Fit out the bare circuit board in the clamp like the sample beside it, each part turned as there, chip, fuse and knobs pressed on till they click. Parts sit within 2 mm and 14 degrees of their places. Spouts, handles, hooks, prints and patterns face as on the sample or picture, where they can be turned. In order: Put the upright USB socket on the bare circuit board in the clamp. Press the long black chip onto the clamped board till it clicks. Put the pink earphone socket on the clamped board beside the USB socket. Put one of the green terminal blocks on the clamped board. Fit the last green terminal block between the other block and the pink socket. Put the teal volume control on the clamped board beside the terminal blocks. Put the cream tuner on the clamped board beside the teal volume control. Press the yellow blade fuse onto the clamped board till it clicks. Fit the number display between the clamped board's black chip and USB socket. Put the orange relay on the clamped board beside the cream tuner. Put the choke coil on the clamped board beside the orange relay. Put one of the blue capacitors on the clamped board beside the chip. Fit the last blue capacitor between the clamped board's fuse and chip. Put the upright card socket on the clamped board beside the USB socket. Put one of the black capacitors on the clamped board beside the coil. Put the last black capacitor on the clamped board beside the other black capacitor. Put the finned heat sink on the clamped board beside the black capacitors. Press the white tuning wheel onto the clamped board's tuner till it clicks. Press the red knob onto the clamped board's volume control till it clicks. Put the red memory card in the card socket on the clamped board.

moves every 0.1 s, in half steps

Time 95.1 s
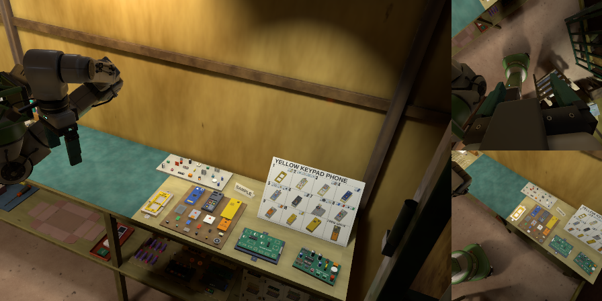C535 R406642438500600500575500434094e413624510

B512500501
B519500502
B524500503
B529500504
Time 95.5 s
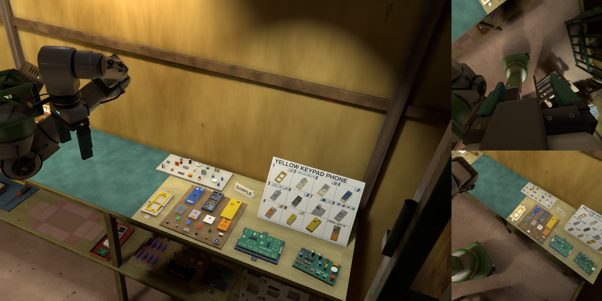C535 R412642446500600500575500434094e417624517

B533500504
B535500504
B536500504
B537500504
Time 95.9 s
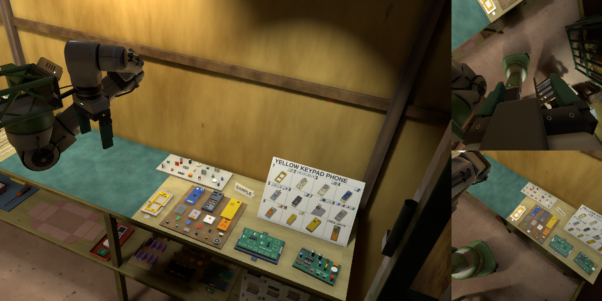C535 R422642459500600500576500435094e426624530

B536500504
B533500504
B529500503
B524500502
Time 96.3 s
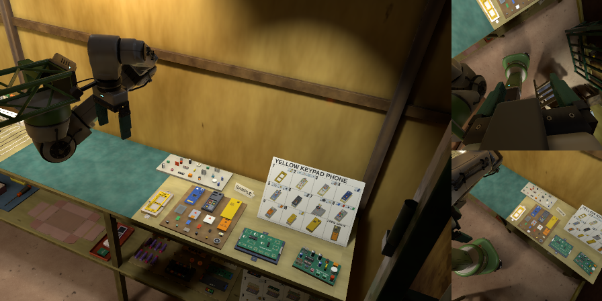C535 R431642471500600500577500436094e434624542

B518500502
B511500502
B505500501
B504496503
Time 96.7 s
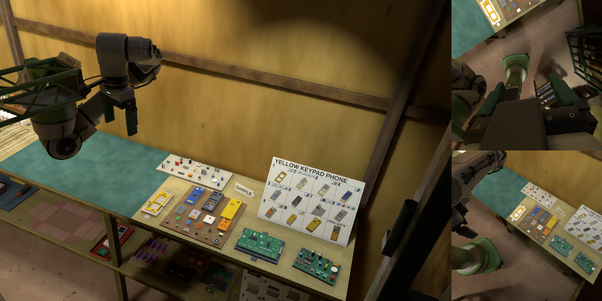C535 R433642475500600500577500436094e437624547

B509489508
B517480515
B524471520
B529464525
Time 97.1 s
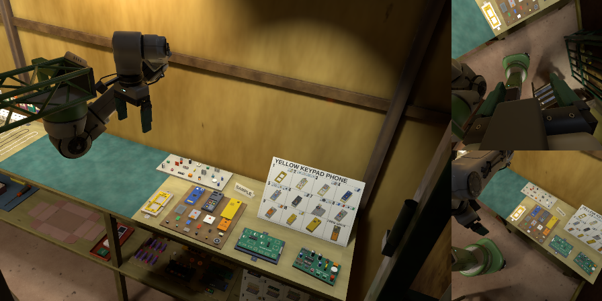C535 R444642480500600500580500440094e443623552

B533460529
B535457532
B537456533
B537456532
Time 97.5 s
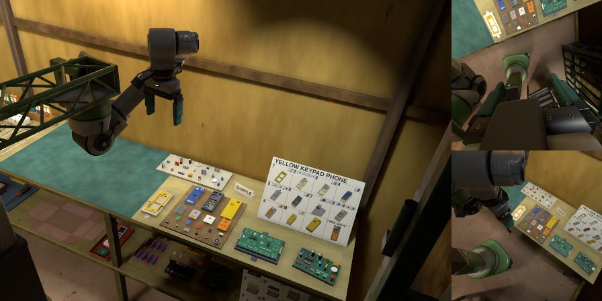C535 R462642491500600500585500447094e456624563

B535458530
B531462528
B526468524
B520475518
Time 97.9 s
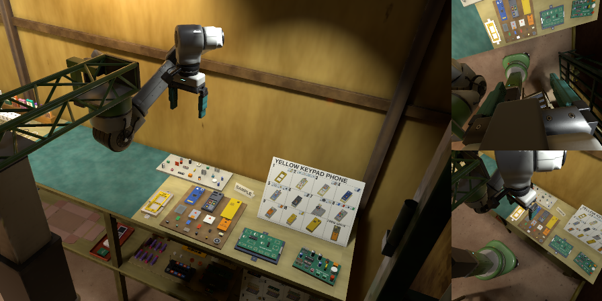C535 R480642504500600500589500455094e467624575

B514483512
B507492506
hold
hold
